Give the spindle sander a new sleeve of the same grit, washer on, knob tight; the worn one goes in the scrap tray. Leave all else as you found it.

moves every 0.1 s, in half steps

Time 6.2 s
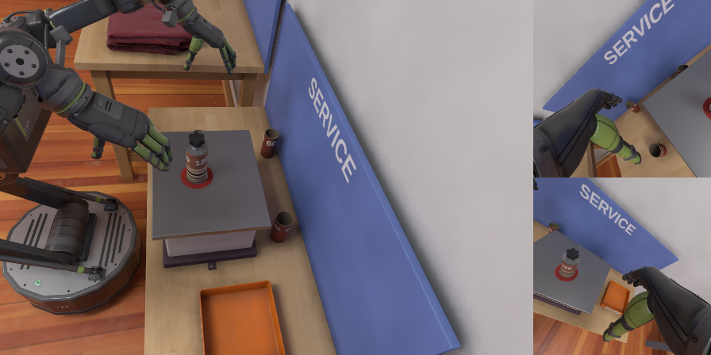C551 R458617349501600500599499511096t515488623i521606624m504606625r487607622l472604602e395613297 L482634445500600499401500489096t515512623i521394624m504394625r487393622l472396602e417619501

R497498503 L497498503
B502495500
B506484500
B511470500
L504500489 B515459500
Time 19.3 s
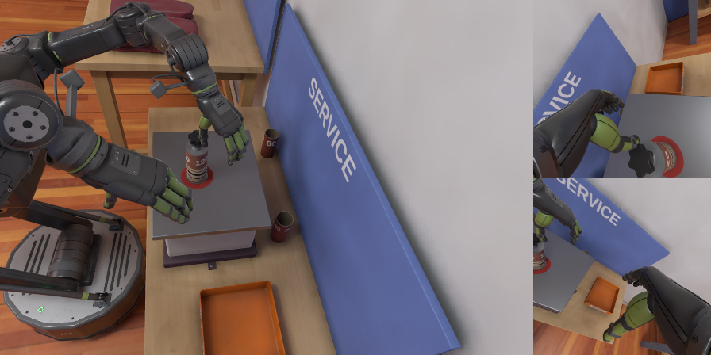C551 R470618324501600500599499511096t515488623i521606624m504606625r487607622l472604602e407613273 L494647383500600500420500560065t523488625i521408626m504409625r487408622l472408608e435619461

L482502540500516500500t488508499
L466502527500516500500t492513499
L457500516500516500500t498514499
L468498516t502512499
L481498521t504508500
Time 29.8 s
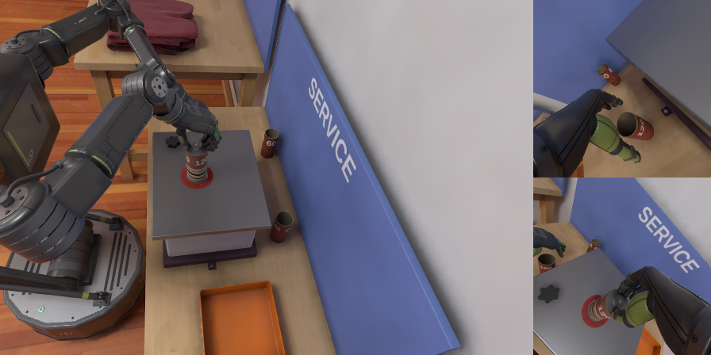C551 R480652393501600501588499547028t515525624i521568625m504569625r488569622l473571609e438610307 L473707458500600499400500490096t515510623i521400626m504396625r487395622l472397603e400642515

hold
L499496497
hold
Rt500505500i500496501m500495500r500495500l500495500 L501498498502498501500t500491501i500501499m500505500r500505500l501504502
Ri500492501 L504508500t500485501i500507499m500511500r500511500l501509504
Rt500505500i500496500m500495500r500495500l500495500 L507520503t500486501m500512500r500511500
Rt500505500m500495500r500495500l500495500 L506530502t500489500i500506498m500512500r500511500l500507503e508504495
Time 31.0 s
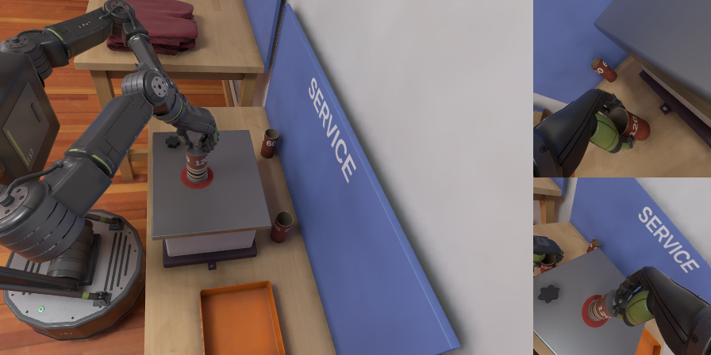C551 R480652393501600501588499547018t515530624i521563626m504563625r488558622l472560609e438610307 L474717458500600500401500489050t515485625i521421625m504421626r487421622l472423609e403645513

R499464497i500489497 Lt501490498i500501500m500500499
R500464496 Lt502484497i500504499m500502499
R499472480 Lt501486498i500506499m500504499
R496480460 Lt501485498i500511499m500509499r500503500l500503500
R492494437
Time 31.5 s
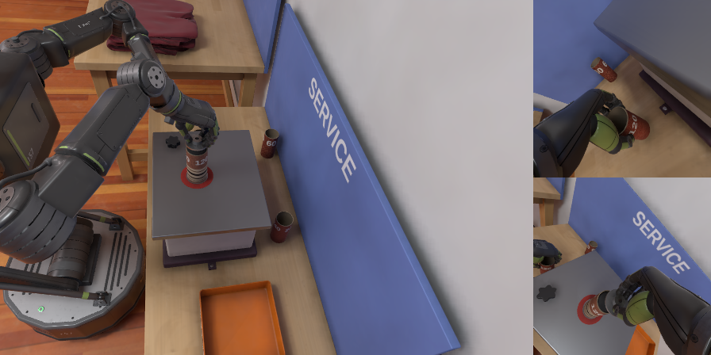C551 R480644391501600501588499547018t515531624i522564626m504563625r488557622l472560609e435608304 L474717458500600500401500489048t515482624i521420625m504419625r487423622l472421609e403645513

R491512424500502500500 Lr500503500l500503500
R488536427 Lt501483497m500507499
R484558436500502500500e471532442
R480576447499504502500
R476582456
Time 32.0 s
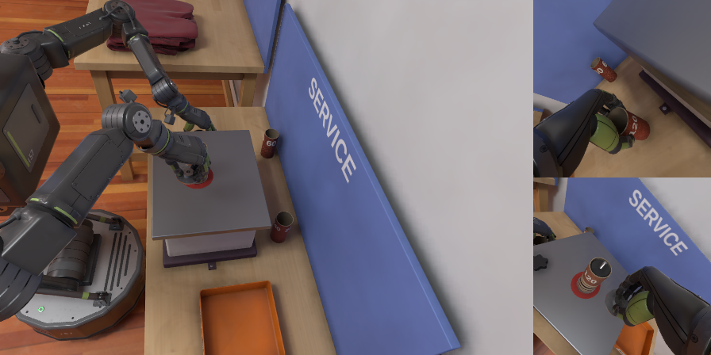C551 R477656371501600501589499545018t515531624i522564626m504563625r488557622l472560609e428617287 L474717458500600500401500489047t515483624i521421625m504421625r487427622l472425609e403646513

R478586462
R480584464
R483570472500502500500
R488556482
R495538492
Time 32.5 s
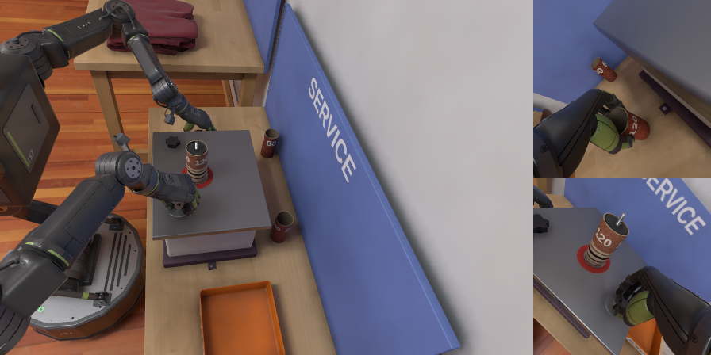C551 R473678362501600500590499544018t515531624i522564626m504563625r488557622l472560609e425628278 L474717458500600500401500489047t515483624i521421625m504421625r487427622l472425609e403645513

R498524499
R498512499
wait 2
R498502499
hold
Rt500508498i499494498m500498499 Lt500483497i499509499
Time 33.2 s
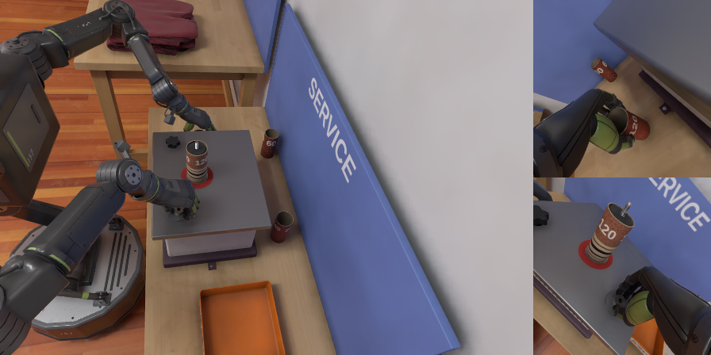C551 R473681362502600501590498544018t515531624i522563626m504563625r488557622l472560609e425629278 L474717458500600500401500489047t515483624i521421625m504421625r487427622l472425609e403645513

R498500499t500501500i500500501m500499500
Rt500498500i500502500m500502500r500502500l500502500
Rt500496500i500504500m500505500r500505500l500505500
R498490499t500490500i500512499m500510500r500516500l499513500e497488501
R498470499t500478500i500525499m500522500r500523500l500524501
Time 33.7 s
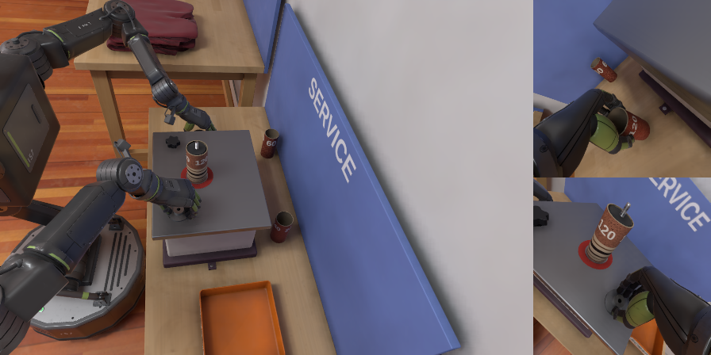C551 R473679362501600500590499544034t515522624i522572626m503571625r488568622l472569610e425628278 L474717458500600500401500489047t515483624i521421625m504421625r487427622l472425609e403646513

R503454508t500470500i499532498m500527500r500529501l500531497
R511452521t500474500i499524500m500529500r500531500l499524495
R520450542500498500500t500483499l501514495
R531444564t500491499r500512498l501509496
R536440572500498500500i500503499r500504499
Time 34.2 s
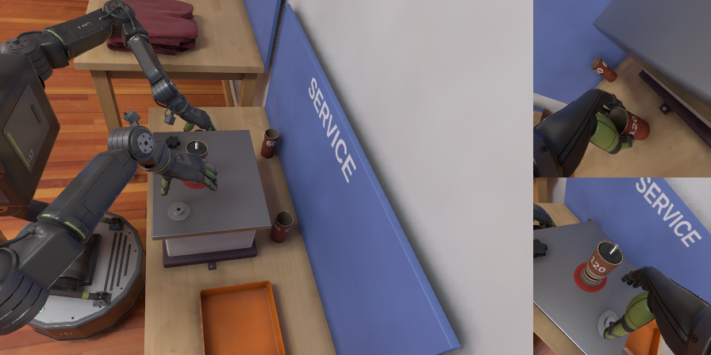C551 R479665373501600500589499545096t515490624i521601626m503604626r487604622l472601604e430621287 L474717458500600500401500489047t515483624i521421625m504421625r487427622l472425609e403646513

R536440572500496500500
R523446569500496500500e528462567
R501452563500496500500
R489458556
R486466546
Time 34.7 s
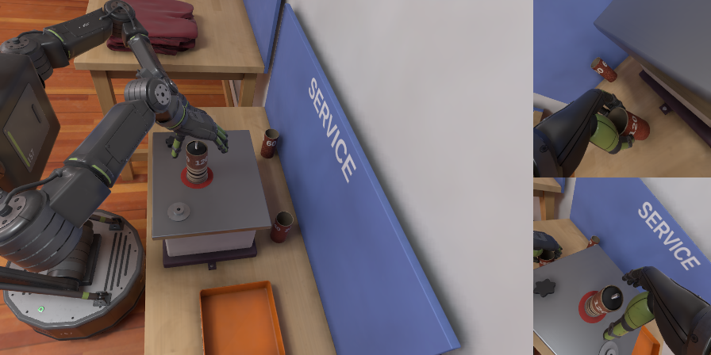C551 R482653390500600500588500548096t515489623i521604624m503604626r487605622l473602604e437612304 L474717458500600500401500489047t515483624i521421625m504421625r487427622l472425609e403645513

R488476530500500500500
R494488510
hold
hold
hold
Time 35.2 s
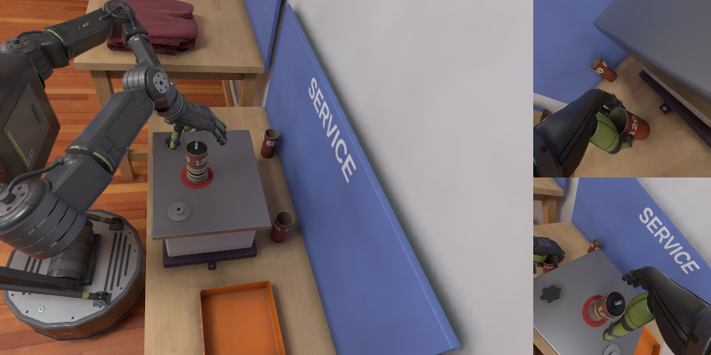C551 R480650394500600500588500548096t515489623i521604624m503604626r487605622l473602604e438610308 L474717458500600500401500489047t515483624i521421625m504421625r487427622l472425609e403645513

R499512497t500509501i500493501m501495500r500494500l500495503
R501526498t500515501i500485501m501489500r500488500l500490505
R499534497501500498500t500513501i500486501m500489500r500488500l500489504
R499536497t500511500i500488500m500489500r500488500l500489503
R499534497t500511500i500489500m500488500r500488500l500487501
